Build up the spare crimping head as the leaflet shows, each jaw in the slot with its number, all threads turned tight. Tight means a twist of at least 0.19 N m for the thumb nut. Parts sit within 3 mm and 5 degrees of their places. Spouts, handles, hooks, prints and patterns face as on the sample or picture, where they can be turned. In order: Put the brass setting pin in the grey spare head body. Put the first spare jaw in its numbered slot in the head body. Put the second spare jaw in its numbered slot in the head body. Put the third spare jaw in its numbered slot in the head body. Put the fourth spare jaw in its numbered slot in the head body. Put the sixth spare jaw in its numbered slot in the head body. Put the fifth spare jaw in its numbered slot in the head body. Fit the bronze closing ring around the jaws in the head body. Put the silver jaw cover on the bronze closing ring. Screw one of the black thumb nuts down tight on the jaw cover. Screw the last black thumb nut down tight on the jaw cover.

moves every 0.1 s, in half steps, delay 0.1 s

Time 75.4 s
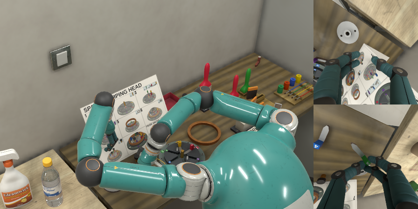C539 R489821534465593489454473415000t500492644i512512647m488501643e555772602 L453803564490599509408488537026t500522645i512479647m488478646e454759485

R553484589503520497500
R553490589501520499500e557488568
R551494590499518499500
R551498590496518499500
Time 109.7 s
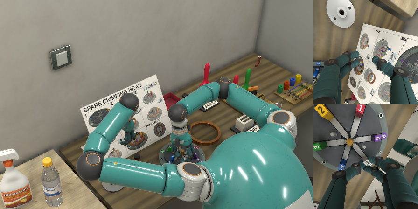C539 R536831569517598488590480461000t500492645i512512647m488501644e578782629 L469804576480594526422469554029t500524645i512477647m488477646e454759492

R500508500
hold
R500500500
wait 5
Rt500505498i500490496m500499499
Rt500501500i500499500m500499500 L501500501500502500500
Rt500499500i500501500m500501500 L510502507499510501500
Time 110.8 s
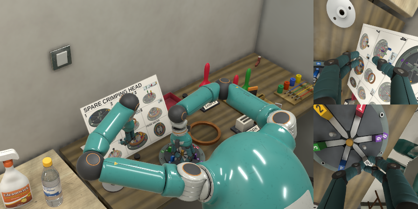C539 R536832569517598488590480461000t500492645i512512647m488501644e578783629 L469804576480594526422469554029t500524645i512477647m488477646e454759492

R500500500t500497500i500502500m500503500 L518502513497518503500
R500498500t500496500i500503500m500504500 L530504518494528506500
R500496500t500492500i500506499m500510501 L538504524493536507500
R500486500t500487500i500511499m500517502 L545506531494544509500
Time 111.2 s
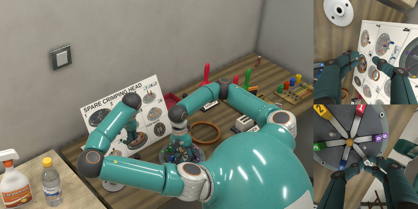C539 R536832569517598488590480461004t500488646i512515648m488503644e578783629 L473804578482595527431468565029t500524645i512477647m488477646e454759496

R501476501i500508499m500516502 L552508535493552510500
R509464508501498501500i500504500m500511502 L560508539493558510500
R518458521503498503500i500501500m500506501 L562508542493560510500e512502562
R533466538506494511500 L565510542494560511500e514500562
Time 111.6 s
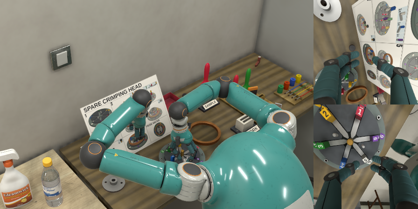C539 R537827570516598489590481462028t500476646i512523647m488520646e578780630 L484806586485595528462469587029t500524645i512477647m488477646e454761507

R547478552510490518500 L564514541493560513500e516506564
R558486563511488523500 L564516541494562511500e520506562
R564492572511486523500 L564518541494562511500
R565496573513486521500 L562516542494560511500
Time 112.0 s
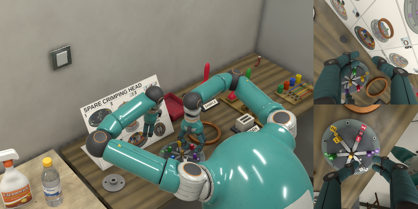C539 R544821578507600495594492466030t500476646i512523647m488523646e592776638 L496808594489595528502472596029t500524645i512477647m488477646e458761521

R564500575514488520500 L562518542492560511500
R564508575509488511500 L562522542487560510500
R564514578503488503500e629498507 L562522542484560510500
R562520576500486497500 L561524541484560507500
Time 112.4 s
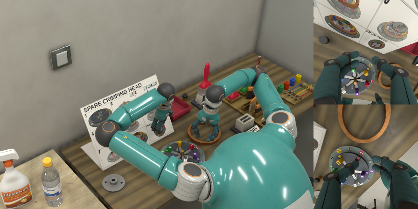C539 R560821597490599503597510477030t500476646i512523647m488523646e619776645 L512813605494597525552482583029t500524645i512477647m488477646e465764536

R561524572497486494500 L561528541484560504500
R555526566499488493500 L560532539486560503500
R550526563500490494500 L560532542486562503500
R541528552499492496500 L560532542487562501500
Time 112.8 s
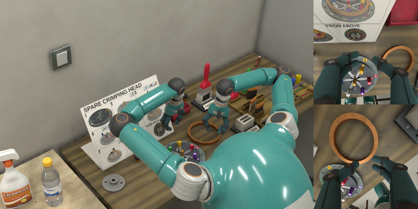C539 R573826613493600501599507486030t500476646i512523647m488523646e644776643 L526819614499599515584493553029t500524645i512477647m488477646e476767551

R533528538497494497500 L560530539489560500500
R518526521499496499500 L551526534490554499500
R507522510 L540522528492548497500
R500514503 L531522523494538497500
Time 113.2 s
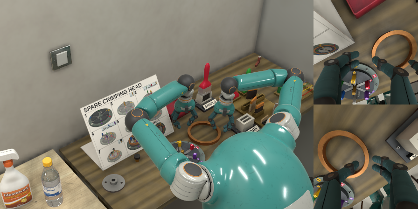C539 R580832622495600499599505491030t500476646i512523647m488523646e655776640 L538825622503600505599497512029t500524645i512477647m488477646e489772562

L527526518497526497500
L518526513499514499500
L507524504
L501514501
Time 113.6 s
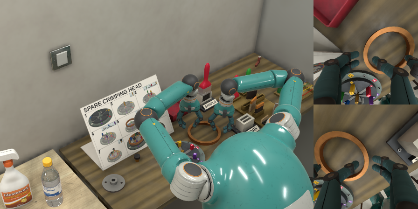C539 R580834622495600500599505491030t500476646i512523647m488523646e655776640 L544831626505600500599495491029t500524645i512477647m488477646e497775567

hold
L500500500
hold
L500500500
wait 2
R501512499t500505500i500494500m500495500 L500512500t500496500i500505500m500504500
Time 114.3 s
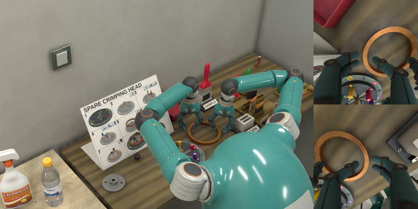C539 R580834622495600500599505491030t500476646i512523647m488523646e655776640 L544833627505600501600495491029t500524645i512477647m488477646e497776567

R501524499 L499524499
R501528499t500505500i500494500m500495500 L499528499i500505500m500504500
R500522500t500505500i500494500m500495500 L500522500t500496500i500505500m500504500
R500514500t500505500i500494500m500495500 L500514500i500505500m500504500
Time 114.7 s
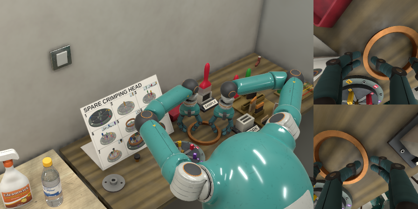C539 R580837622495600500599505491022t500480646i512519647m488519647e655778640 L544836627505600501600495491023t500520645i512481647m488480646e496778566

R500506500t500505500i500494500m500495500 L500506500t500496500i500505500m500504500
Rt500505500i500494500m500495500 Lt500496500i500505500m500504500
Rt500505500i500494500m500495500 L500502500t500496500i500505500m500504500
Rt500500499i500499499m500495500 Lt500496501i500505500m500504501
